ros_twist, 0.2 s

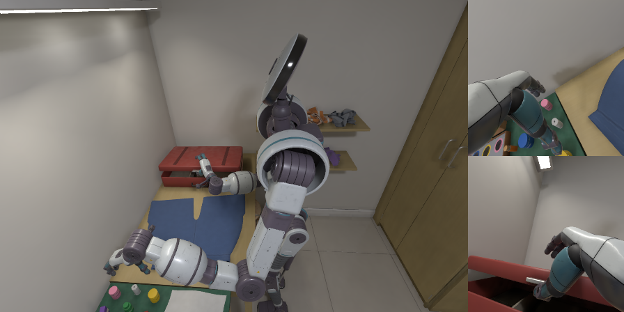R 517 -355 191, 62 -65 -44, 0 -56 83, 82, tips 21 6 153, 30 108 155, 6 108 154. L 655 348 157, 0 0 -100, -100 0 0, 119, tips 21 13 152, 30 -130 154, 6 -130 154. Base. Camera 121 803 1056, 10 -82 -56, -99 -9 -6

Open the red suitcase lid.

right_twist: {linear: {x: 0.000, y: -0.023, z: 0.109}, angular: {x: 0.00, y: 0.00, z: 0.00}}
right_gripper: {position: 0.079}
right_thumb: {thumb_x: 0.001, thumb_y: 0.005, thumb_z: 0.000}
right_index: {index_x: 0.000, index_y: 0.000, index_z: 0.000}
right_middle: {middle_x: 0.000, middle_y: 0.000, middle_z: 0.000}
left_twist: {linear: {x: 0.000, y: 0.000, z: 0.000}, angular: {x: 0.00, y: 0.00, z: 0.00}}
left_gripper: {position: 0.119}
left_thumb: {thumb_x: 0.000, thumb_y: 0.000, thumb_z: 0.000}
left_index: {index_x: 0.000, index_y: 0.000, index_z: 0.000}
left_middle: {middle_x: 0.000, middle_y: 0.000, middle_z: 0.000}
cmd_vel: {linear: {x: 0.000, y: 0.000}, angular: {z: 0.00}}
